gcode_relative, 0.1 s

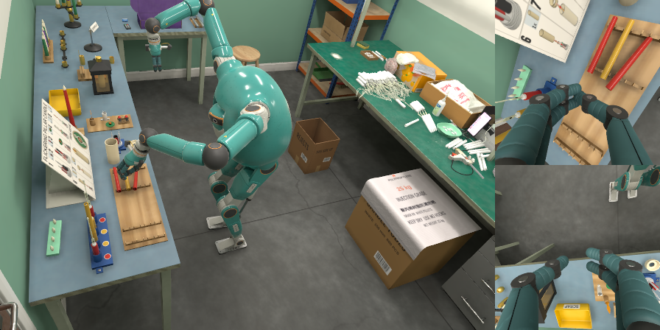R 359 -429 285, -8 -12 -99, 6 99 -12, 26, tips 0 -22 145, 12 21 146, -12 21 146. L 594 219 156, 44 -12 -89, -84 -40 -36, 0, tips 0 3 144, 12 -2 146, -12 -2 146. Base. Camera 605 1335 1260, -33 -66 -67, -94 32 14

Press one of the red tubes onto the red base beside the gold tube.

T1 G91 G1 X0.0 Y0.0 Z0.0 A0.0 B0.0 C0.0 S25.9
T2 G91 G1 X-0.7 Y-1.3 Z-1.0 A0.5 B0.1 C-0.5 S0.0
T2 M100 (thumb) 0.0 8.5 2.7
T2 M100 (index) 0.0 -7.8 1.7
T2 M100 (middle) 0.0 -7.9 2.0
